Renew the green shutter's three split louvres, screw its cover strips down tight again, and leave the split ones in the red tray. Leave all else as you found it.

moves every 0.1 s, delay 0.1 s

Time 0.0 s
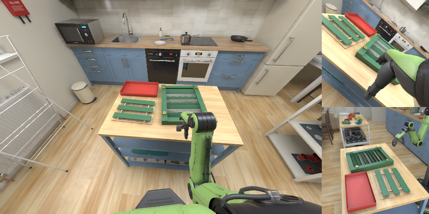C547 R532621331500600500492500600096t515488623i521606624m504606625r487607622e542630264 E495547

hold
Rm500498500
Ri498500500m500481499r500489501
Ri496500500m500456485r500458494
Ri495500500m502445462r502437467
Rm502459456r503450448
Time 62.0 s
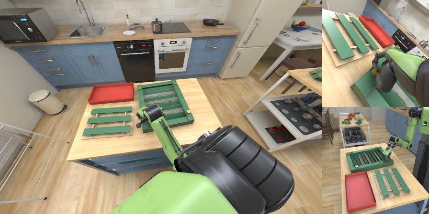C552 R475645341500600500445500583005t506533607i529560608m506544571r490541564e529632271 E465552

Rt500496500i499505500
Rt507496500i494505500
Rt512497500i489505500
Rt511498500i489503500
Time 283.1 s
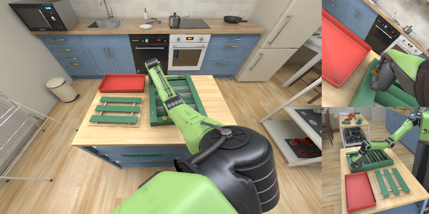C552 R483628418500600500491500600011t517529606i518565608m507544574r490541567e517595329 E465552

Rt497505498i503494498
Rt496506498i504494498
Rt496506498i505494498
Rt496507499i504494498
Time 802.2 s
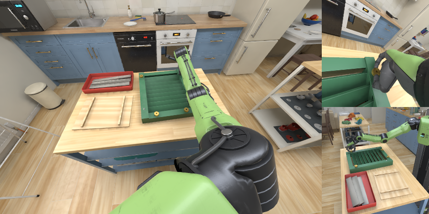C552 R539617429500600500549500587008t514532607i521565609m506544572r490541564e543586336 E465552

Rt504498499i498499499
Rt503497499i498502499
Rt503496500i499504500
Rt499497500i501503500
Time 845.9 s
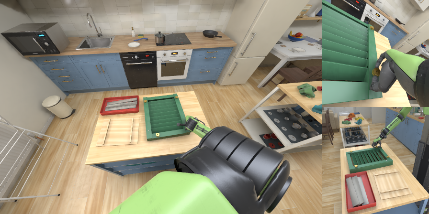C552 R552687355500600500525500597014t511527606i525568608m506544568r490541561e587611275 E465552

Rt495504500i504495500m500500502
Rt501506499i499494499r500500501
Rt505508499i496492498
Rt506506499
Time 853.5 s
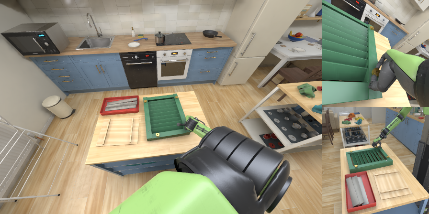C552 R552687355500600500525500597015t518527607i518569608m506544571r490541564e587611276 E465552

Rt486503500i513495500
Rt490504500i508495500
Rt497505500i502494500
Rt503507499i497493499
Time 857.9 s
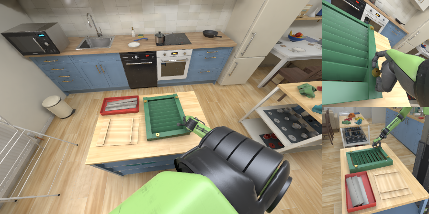C552 R552687355500600500525500597006t505532606i531562608m506544571r490541564e587611275 E465552

Ri496496499
Rt505503499
Rt506502499i495497499
Rt507502498i495497498
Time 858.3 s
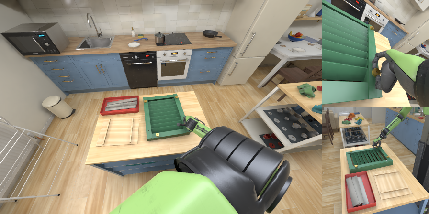C552 R552686355500600500525500597005t507533607i528561608m506544571r490541564e587611276 E465552

Rt508502498i494497498
Rt509502497i494496497
Rt508502497i494495497
Rt507503497
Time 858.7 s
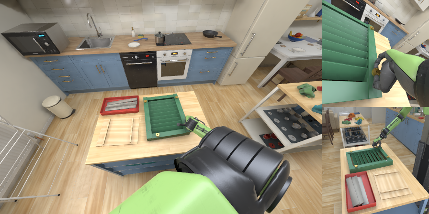C552 R552686355500600500525500597008t514531607i521565609m506544571r490541564e588611276 E465552

Ri498494498
Rt503498499i499501499
Rt502497499i499504499
Rt500497500i500504500
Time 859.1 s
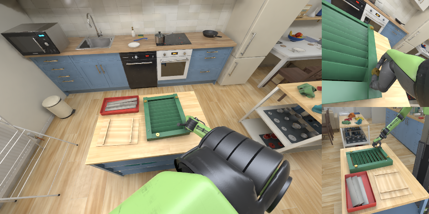C552 R552687355500600500525500597011t519529606i517566608m506544571r490541564e587611276 E465552

Rt495498500i505502500
Rt489500500i510499500
Rt486503500i513496500
Rt489504500i509495500
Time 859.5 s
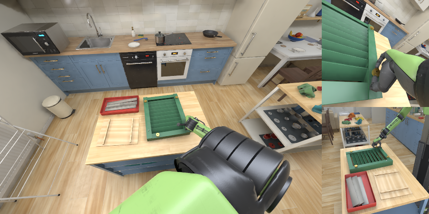C552 R552687355500600500525500597015t511527606i525568608m506544571r490541564e587611276 E465552

Rt496505500i503494500
Rt502507499i498493499
Rt505508499i496492498
Rt505505499
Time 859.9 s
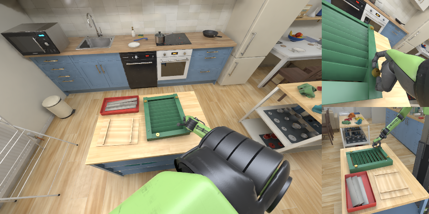C552 R552687355500600500525500597005t505533606i529560608m506544571r490541564e587611275 E465552

Ri497497499
Rt506503498i496497498
Rt507502498i495498498
Rt508502498i494498498
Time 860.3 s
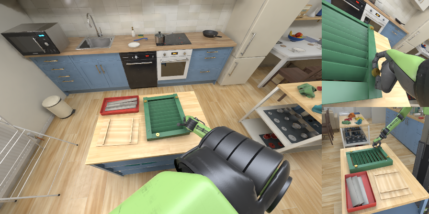C552 R552687355500600500525500597005t507533607i528561609m506544571r490541564e587611276 E465552

Rt508502498i493497498
Rt508502497i494496497
Rt507503497i495495497
Rt506503497
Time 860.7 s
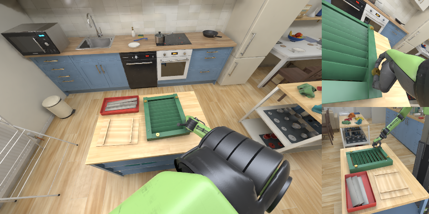C552 R552687355500600500525500597009t515531607i520565609m506544571r490541564e588611276 E465552

Rt503498499i498500499
Rt502497499i499503500
Rt502497500i500504500
Rt498498500i503503500
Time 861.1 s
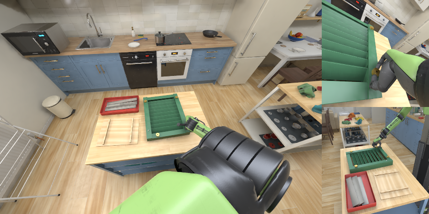C552 R552687355500600500525500597013t519528606i517567608m506544571r490541564e587611275 E465552

Rt491500500i508500500
Rt486502500i512497500
Rt487503500i511495500
Rt493504500i505494500
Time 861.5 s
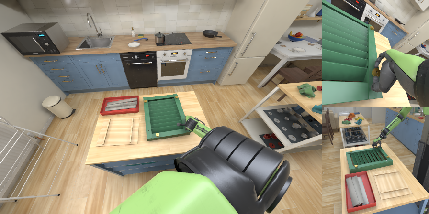C552 R552687355500600500525500597013t508528606i527567609m506544571r490541564e587611276 E465552

Rt500506499i500493499
Rt504508499i496493498
Rt506506499i496494498
hold
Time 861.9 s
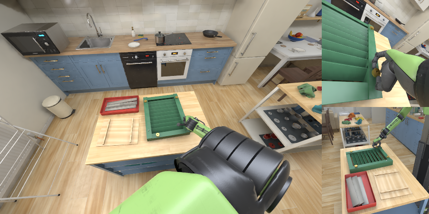C552 R552687355500600500525500597004t505533606i529560608m506544571r490541564e587611275 E465552

Rt505503499i496497499
Rt506503498
Rt508502498i495498498
Rt508502498i494497498
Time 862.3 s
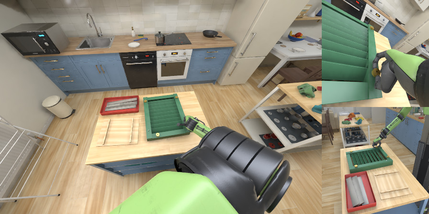C552 R552686355500600500525500597006t508533607i527562609m506544571r490541564e587611276 E465552

Rt509502497i494496497
Rt508503497i495495497
Rt507503497i497494497
Rt503498499i497499499
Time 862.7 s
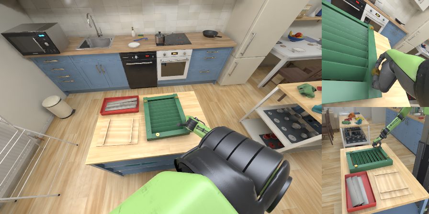C552 R552687355500600500525500597009t516531607i519565609m506544571r490541564e587611276 E465552

Rt502498499i498502499
Rt502497499i499504499
Rt500497500i501503500
Rt494499500i506501500
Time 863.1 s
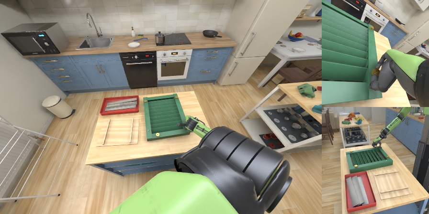C552 R552687355500600500525500597014t519528606i517568608m506544571r490541564e587611275 E465552

Rt488501500i511498500
Rt486503500i513495500
Rt490504500i508495500
Rt497505500i502494500
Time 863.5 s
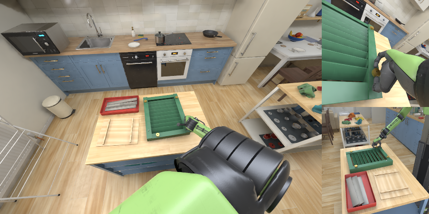C552 R552687355500600500525500597012t506528606i530565608m506544571r490541564e587611275 E465552

Rt503507499i497493499
Rt505508499i495493498
Rt505505499
Ri497497498
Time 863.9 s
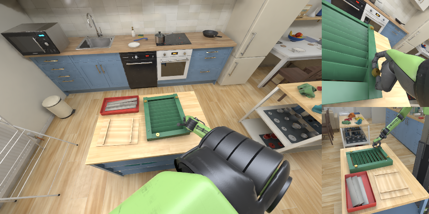C552 R552687355500600500525500597004t505534607i529560608m506544571r490541564e587611276 E465552

Rt506503498i496497498
Rt507502498i495498498
Rt508502498i494498498
Rt509502498i494497498
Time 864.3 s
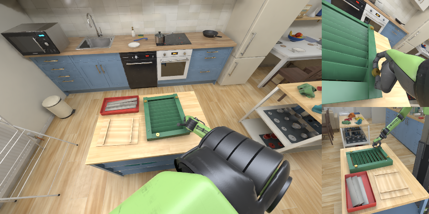C552 R552686355500600500525500597006t509533607i526563609m506544571r490541564e587611276 E465552

Rt508502497i494495497
Rt507503497
Rt506504497
Rt503498499i499500499
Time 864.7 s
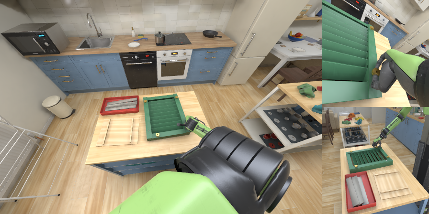C552 R552687355500600500525500597010t517530607i518565609m506544571r490541564e587611276 E465552

Rt502497499i499504499
Rt501497500i499504500
Rt496498500i503503500
Rt490500500i509499500
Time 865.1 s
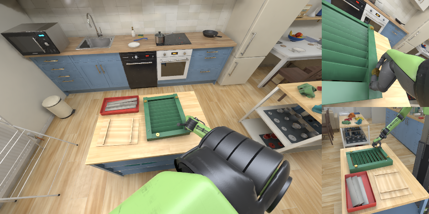C552 R552687355500600500525500597015t519527606i517568608m506544571r490541564e587611275 E465552

Rt486502500i513496500
Rt488503500i511495500
Rt494505500i504495500
Rt501507499i499493499
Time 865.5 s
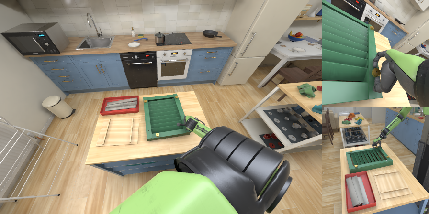C552 R552687355500600500525500597011t504529606i531565608m506544571r490541564e587611275 E465552

Rt505508499i496492498
Rt506505499i496494498
hold
Rt505503499i496497499
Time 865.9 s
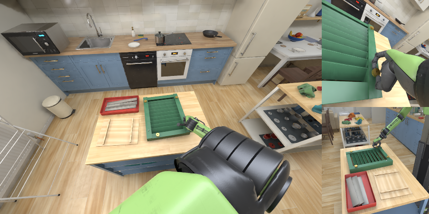C552 R552687355500600500525500597004t506533607i529560608m506544571r490541564e587611276 E465552

Rt506503498i495498498
Rt508502498i494498498
Rt509502498i494497498
Rt509502498i494496498
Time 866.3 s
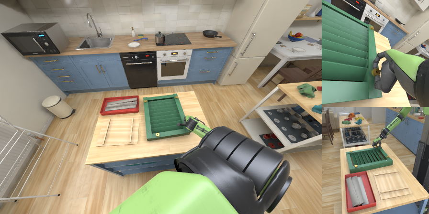C552 R552686355500600500525500597007t510532607i525564609m506544571r490541564e588611276 E465552

Rt508503497i495495497
hold
Rt503498499i498500499
Rt502498499i499502500
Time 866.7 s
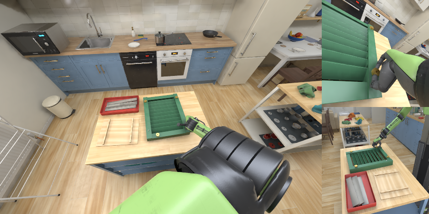C552 R552687355500600500525500597010t518530607i518565608m506544571r490541564e587611276 E465552

Rt502496499i499504500
Rt498498500i501503500
Rt492499500i507501500
Rt487502500i512497500
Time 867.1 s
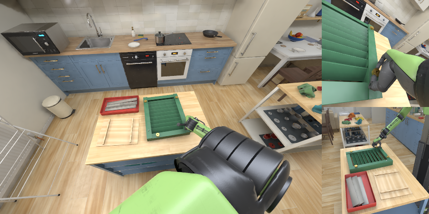C552 R552687355500600500525500597015t518527606i518569608m506544571r490541564e587611275 E465552

Rt486503500i512495500
Rt492504500i507495500
Rt499506500i501494499
Rt504507499i497493498
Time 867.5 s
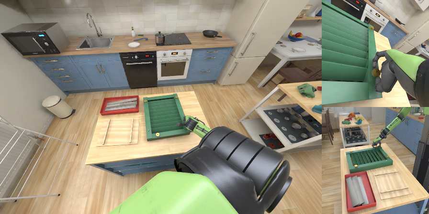C552 R552687355500600500525500597009t504530606i531564609m506544571r490541564e587611275 E465552

Rt505507499i496493498
Rt505504499
Rt505503499i496497499
Rt506503498i495498498
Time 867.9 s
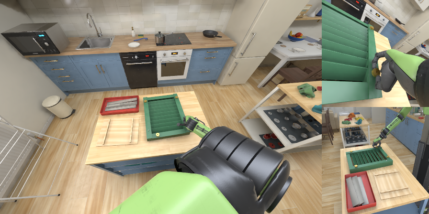C552 R552687355500600500525500597004t506533607i529560608m506544571r490541564e587611276 E465552

Rt507502498i494498498
Rt508502498i494497498
Rt508502498i494496498
Rt508502497i495495497
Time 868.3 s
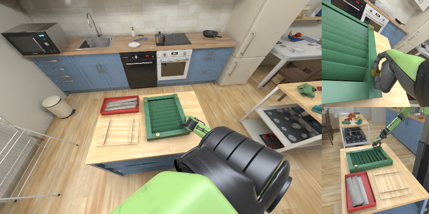C552 R552686355500600500525500597008t512532607i523564609m506544571r490541564e588611276 E465552

Rt507503497i496495497
hold
Rt503502498i500496499
Rt502499499i500501500
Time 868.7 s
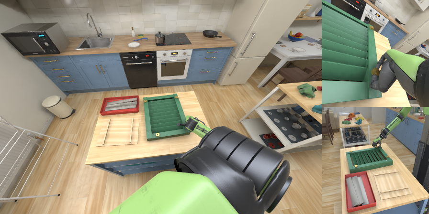C552 R552687355500600500525500597010t518530607i517565608m506544571r490541564e587611276 E465552

Rt502497499i500504500
hold
Rt500498500
Rt498499500
